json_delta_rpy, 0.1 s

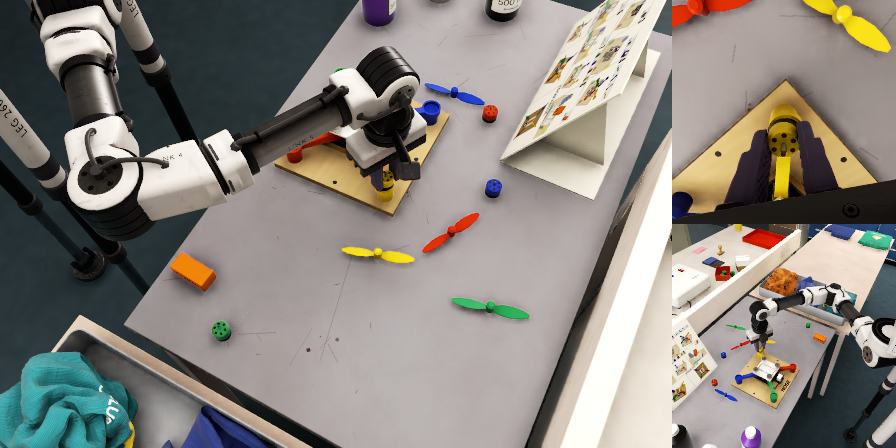R 722 47 69, -1 0 -100, -48 -88 0, 23. Base. Camera 965 -440 896, -29 40 -87, 87 48 -7

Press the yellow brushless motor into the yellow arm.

{"arm": {"position": {"x": -0.3, "y": 0.1, "z": -2.5}, "grip": 0.00}}
